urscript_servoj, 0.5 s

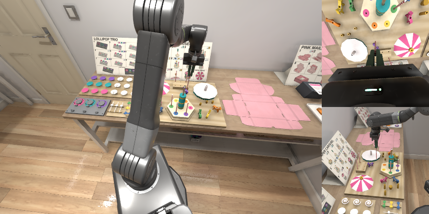R joints 44 40 65 0 75 -14, 429 -444 226, 1 0 -100, 50 87 0, 5. Torso joints 428. Camera -98 -32 685, 59 -24 -77, -38 -92 0
servoj([0.7643, 0.6906, 1.1390, 0.0031, 1.3053, -0.2421])
rq_move(243)
set_torso([0.428])

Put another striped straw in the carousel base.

servoj([0.8769, 0.5396, 1.4681, 0.0013, 1.1331, -0.3546])
rq_move(241)
